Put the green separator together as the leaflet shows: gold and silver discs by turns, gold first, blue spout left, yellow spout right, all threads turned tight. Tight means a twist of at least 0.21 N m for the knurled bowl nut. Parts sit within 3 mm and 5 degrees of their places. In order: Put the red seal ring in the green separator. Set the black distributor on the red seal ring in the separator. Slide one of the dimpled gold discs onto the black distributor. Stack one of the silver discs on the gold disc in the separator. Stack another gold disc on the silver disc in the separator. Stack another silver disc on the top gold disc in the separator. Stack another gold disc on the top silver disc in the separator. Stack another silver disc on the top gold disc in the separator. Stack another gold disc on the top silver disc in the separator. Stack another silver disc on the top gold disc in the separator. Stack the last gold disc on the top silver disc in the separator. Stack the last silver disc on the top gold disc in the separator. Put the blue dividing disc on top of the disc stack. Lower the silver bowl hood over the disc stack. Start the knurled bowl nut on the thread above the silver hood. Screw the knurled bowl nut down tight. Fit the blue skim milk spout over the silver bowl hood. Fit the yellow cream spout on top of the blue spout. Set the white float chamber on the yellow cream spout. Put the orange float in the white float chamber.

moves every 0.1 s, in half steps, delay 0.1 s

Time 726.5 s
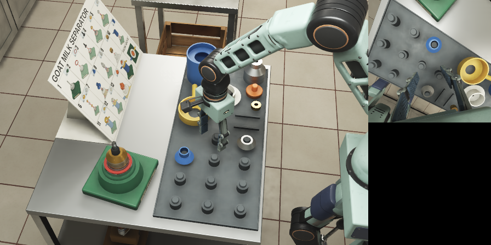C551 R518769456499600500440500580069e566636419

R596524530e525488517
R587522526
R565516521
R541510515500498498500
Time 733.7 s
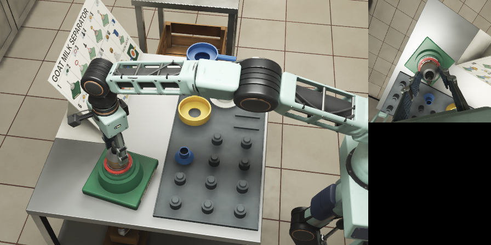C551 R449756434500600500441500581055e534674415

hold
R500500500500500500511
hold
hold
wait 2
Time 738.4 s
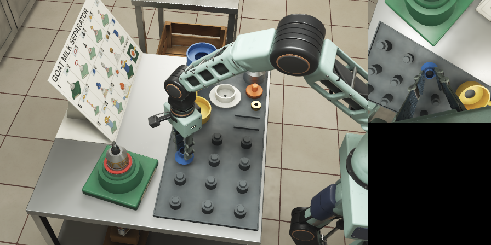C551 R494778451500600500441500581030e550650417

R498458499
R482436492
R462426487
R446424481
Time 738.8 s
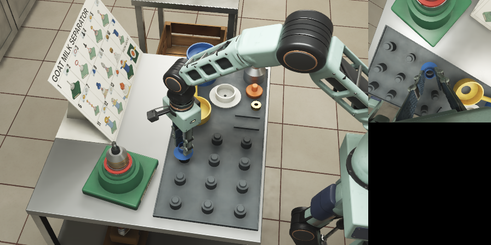C551 R493770450500600500441500581030e553646416

R439428478
R436430477
R434430475
R434430475
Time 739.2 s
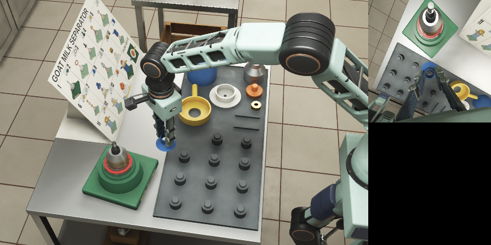C551 R480753446500600500441500581030e553647414

R434432475500502500500
R432438474
R427448473
R423468474
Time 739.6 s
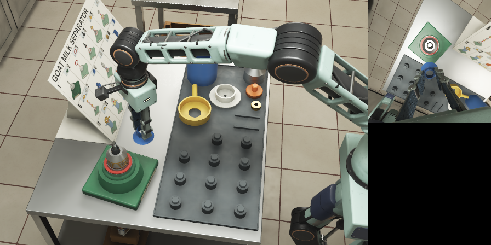C551 R466738440501600501441500581030e547653413

R428488475
R446502481
R464506488
R482504494
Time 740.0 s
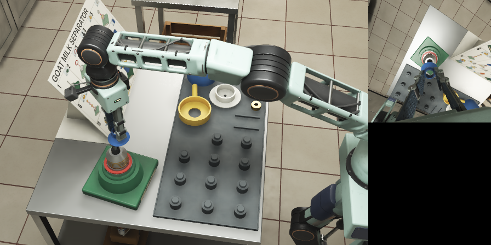C551 R451734435501600501441500581030e537668417

hold
hold
hold
hold
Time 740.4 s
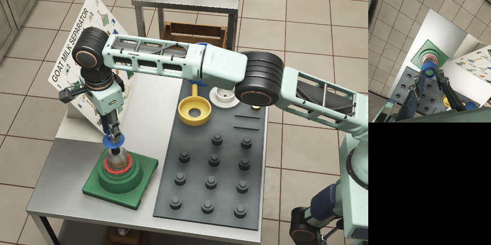C551 R449734434500600500441500581030e535672418

R500524500
R498546500
R498552499
R498546500
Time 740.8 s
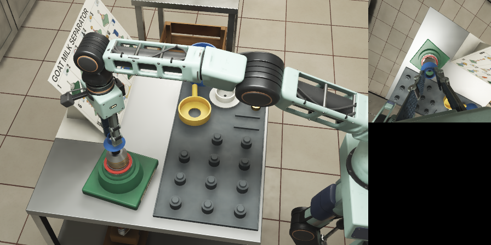C551 R449739434501600500441500581030e534673417

R500534500
R500526500
R500520500
R500520500
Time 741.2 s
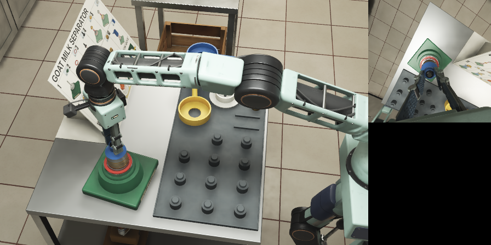C551 R449747434500600500441500581030e534673416

Re498502492
R500504498498500500500
hold
hold
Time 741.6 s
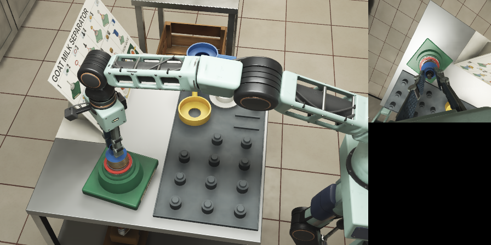C551 R448750434500600500441500581030e534673415

hold
hold
R500500502500500500512
hold
hold
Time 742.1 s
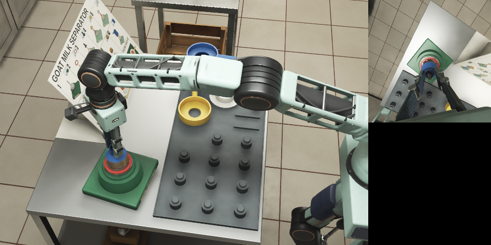C551 R448750434500600500441500581030e534673415

R500500500
hold
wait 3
R516500517500500500540
R537498534500500500540
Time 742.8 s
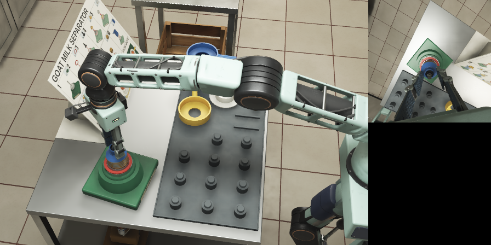C551 R449750434500600500441500581042e534673415

R559494555500498500540
R573494568500498500534
R580496575
R580496573500498500500
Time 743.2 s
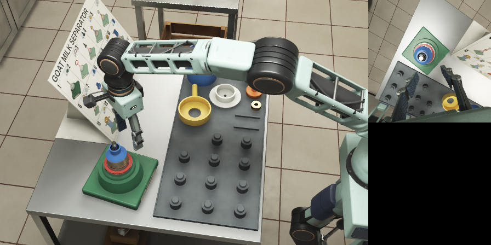C551 R460749445500600500441500580077e541660417

R580496575
R580496575501498498500e535466518
R580496575e533470518
R578496573500498498500e533472525
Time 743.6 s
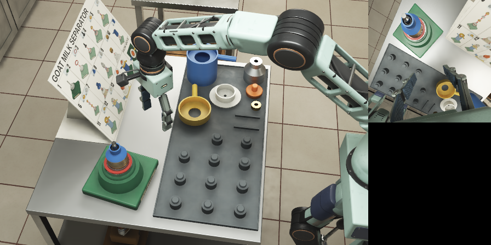C551 R478749462499600500440500580085e551649422

R581494577500498498500
R580496575500498498500
R580496575
R578496573502498500500
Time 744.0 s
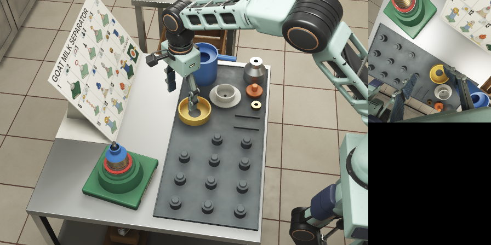C551 R496748479500600499438500579085e559643428

R579496575
R579496575500498498500
R579498575500498498500
R579498575500498500500
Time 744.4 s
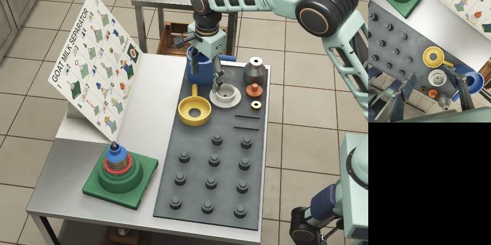C551 R513747495500600500437500578085e565640435

R580496575
R580496575502498500500e518502531
R579498575e515506533
R576502572500498498500e514508540
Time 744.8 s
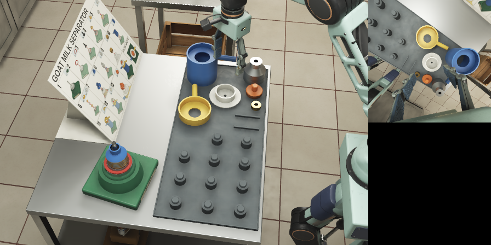C551 R531746512500600500436500577085e571640443

R576518572e512514547
R573538568500498500500e510522549
R560558557
R546566544502498500500
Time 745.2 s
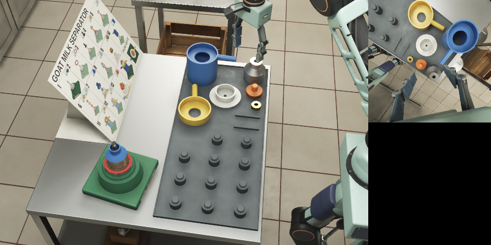C551 R548750528500600499435501576085e574643453

R527556526
R514538513502498500500
R505518505
hold
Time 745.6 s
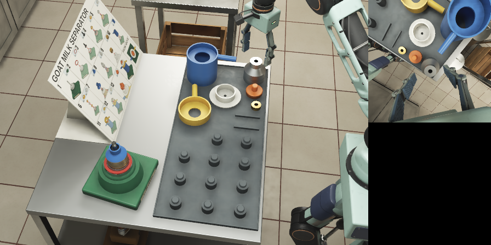C551 R554762535500600499434501575085e573649461

hold
hold
R500500500
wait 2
R500516502
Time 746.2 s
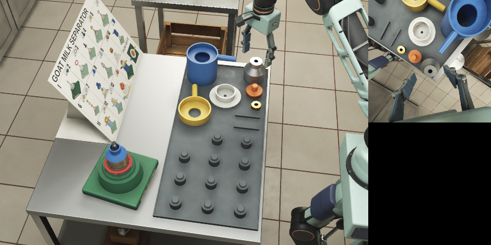C551 R555763535500600500434500575085e573649461

R501536506
R501550504
R500554502
R500554500
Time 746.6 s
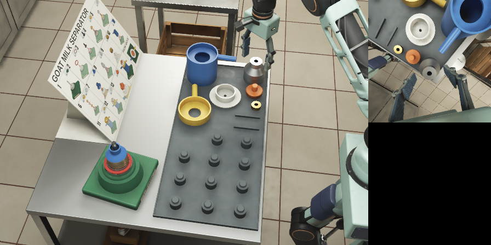C551 R555770536500600500434500575085e572652464

R500550500
R500538500
R500524498
R500512500
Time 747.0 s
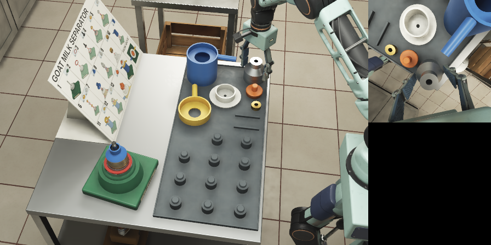C551 R555780536500600500434501575085e571657468

hold
hold
R502500500500500500480
hold
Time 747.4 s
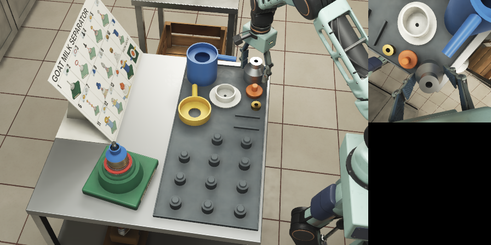C551 R555782536500600500434500575085e570657469

R500500500
hold
hold
hold
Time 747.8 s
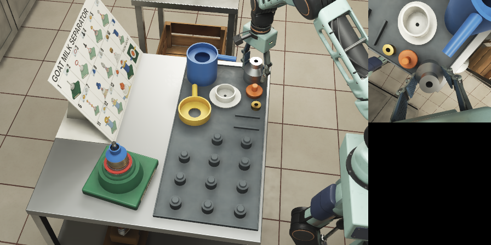C551 R555782536500600500434500575071e570657469

hold
R500500500500500502490
hold
R500500500500500500500
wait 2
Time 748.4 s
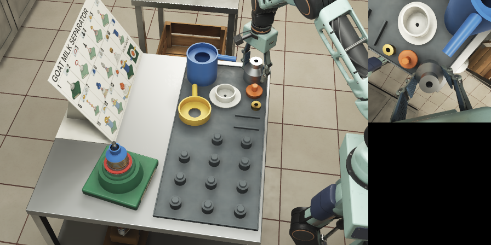C551 R555782536500600500434500575071e571657469

hold
R500478500
R498452499e503476479
R494422493e504464466
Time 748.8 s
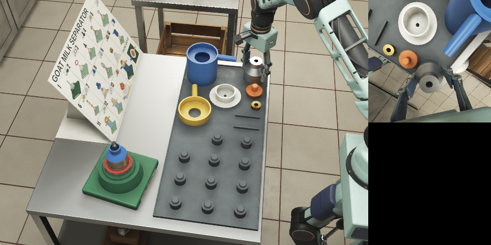C551 R555780536500600500433500575071e571656468

R486408487
R473404476
R460410465
R449426451500502498500
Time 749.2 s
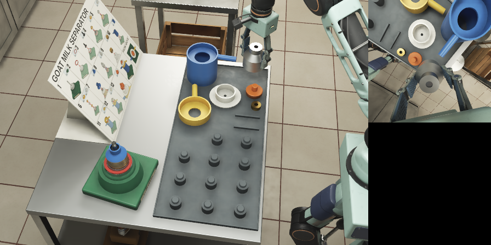C551 R552761533500600500434499575071e573647459

R440442443
R432458434498502500500
R427472432498502500500
R425480430500502500500
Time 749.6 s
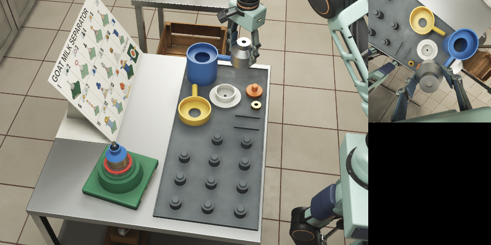C551 R539748520500600500435500576071e572641448

R424484428500502500500
R424486428e479498458
R424486428498502500500
R424486428
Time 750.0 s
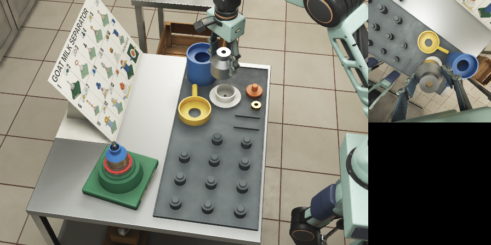C551 R522744504500600500436500577071e569639438

R425486430500502500500
R424486428500504500500
R424486428
R425486430
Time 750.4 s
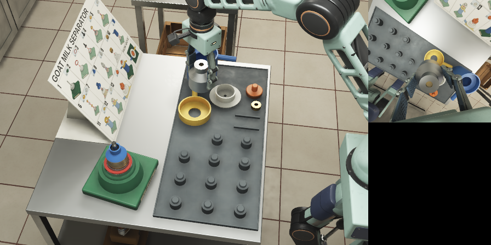C551 R506741488501600500438500578071e564640431

R425486430499502502500
R424484428
R426484428500502500500
R424486428500502500500
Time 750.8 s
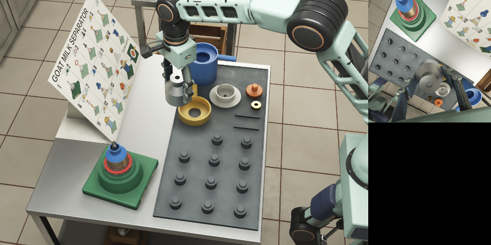C551 R489738473500600500439500579071e559643426

R422486429
R425486430500502502500e460534473
R425486430
R424488428500502500500
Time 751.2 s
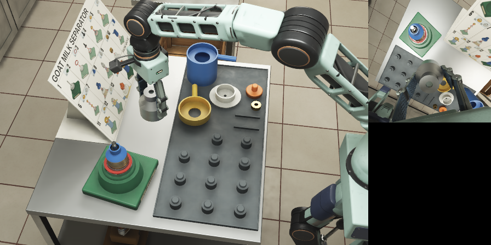C551 R472735457500600500440500580071e550650420

R425492430498502500500
R430500435499502502500
R438504441
R454506456
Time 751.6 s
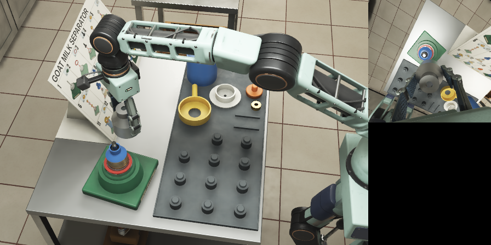C551 R456733441501600500441500581071e540662417

R470506472
R487502489
hold
hold
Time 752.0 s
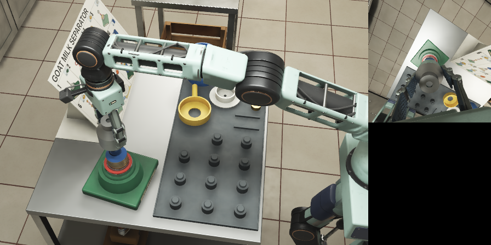C551 R449734434500600500441500581071e535672417

R500498500
hold
hold
hold
R500516502
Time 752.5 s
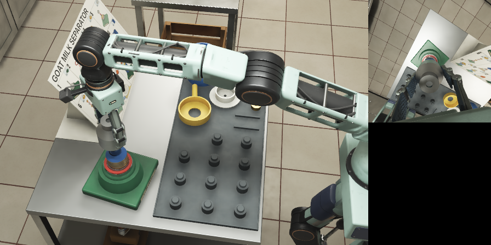C551 R449734434500600500441500581071e535672417

R502536501500502500500
R500558502
R500572500
R500570500
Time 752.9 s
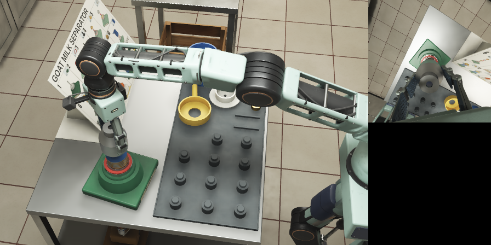C551 R449744435500600500442500581071e535671416

R500556498
R500538498
R500526500
R500520500
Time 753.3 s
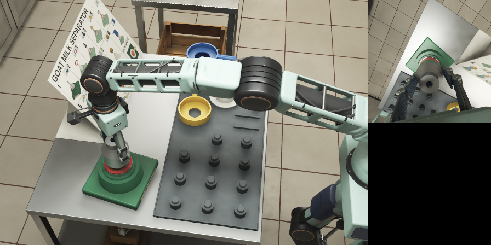C551 R449755434500600500442500581071e534673415

R502518501
R500516500
R500514500
hold
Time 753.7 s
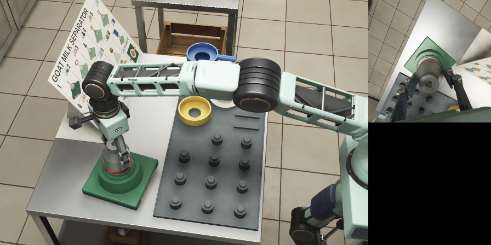C551 R449759434500600500442500581071e534674415

R500502500
hold
hold
R500500500500500500511
hold
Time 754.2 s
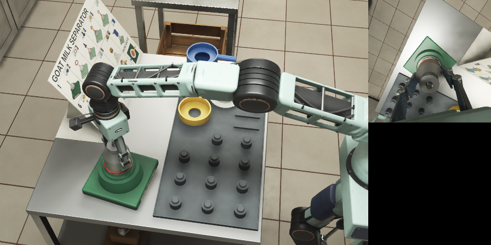C551 R449760434500600500442500581071e533675415

hold
hold
hold
hold
R519502512500496500500
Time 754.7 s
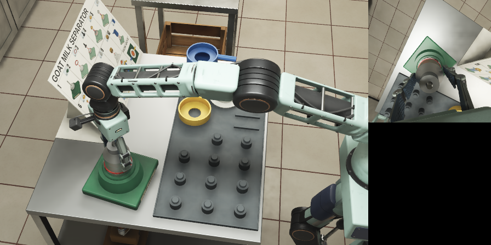C551 R449760434500600500442500581082e533675415

R542504527500492500500e521456495
R566504541500488500500e533438498
R581506552500486500500e541430506
R591506558500484500500
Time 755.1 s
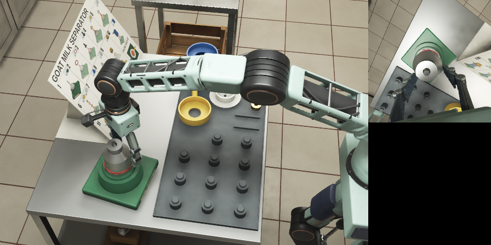C551 R457761440500600500437500578082e538666415

R593508559500484498500
R593508559501484498500
R591508558501484498461
R590506556500484498500
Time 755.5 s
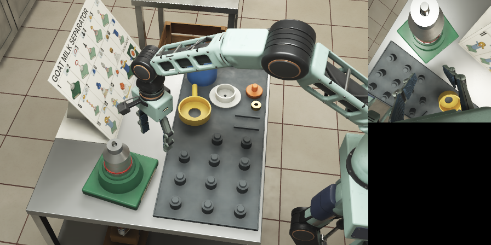C551 R477763453499600500428500570082e548652419

R591508558500484498500
R591508558500484500500
R591508558500484500500
R591506558501484498500
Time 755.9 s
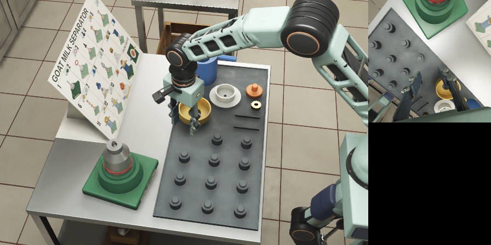C551 R497764466499600500420499560047e558644426

R589508558501484498500
R591508558500484498500e532484527
R593508559500484498500
R591508558500486500500
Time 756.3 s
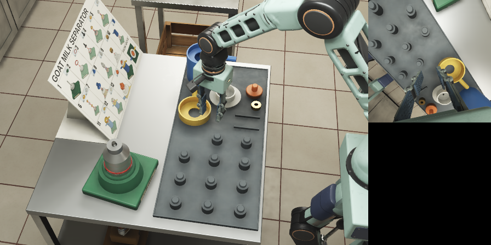C551 R518766479499600500413500550043e566639433

R590508556500484500500
R588510556501484498500
R588514556501482498500
R579526552500480500500
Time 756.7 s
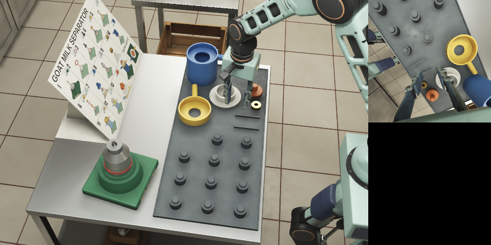C551 R538768491500600500408500539043e574636440

R566536543500480500500
R547534530501484498500
R524524515501488498500
R510512506500494500500
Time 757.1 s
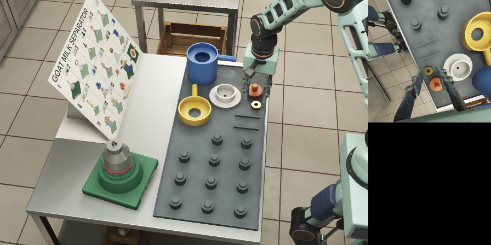C551 R552775501500600500403500525043e578638450

hold
hold
hold
hold
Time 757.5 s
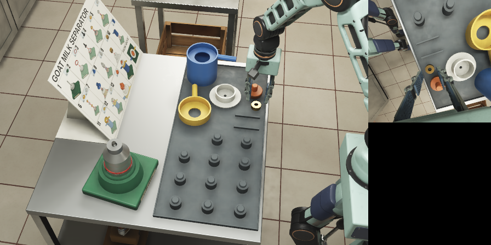C551 R553776502500600500403500523043e578639451

hold
R500512500
R500526498
R498534499
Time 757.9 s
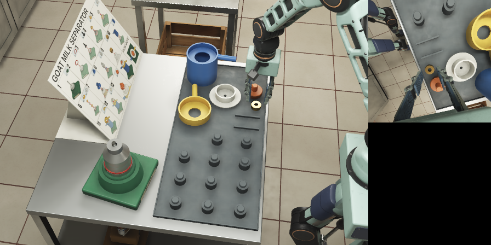C551 R553778502500600500403500523043e578639452

R498534500
R500526500
R500516500
R502508500
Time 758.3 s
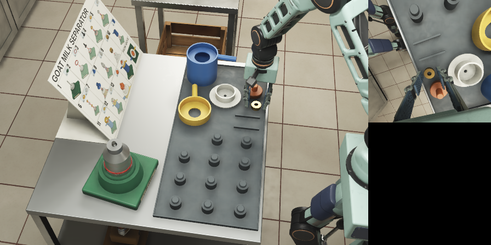C551 R553785502500600500403500523043e575643455

hold
R500504500500500500484
Re493502496
hold
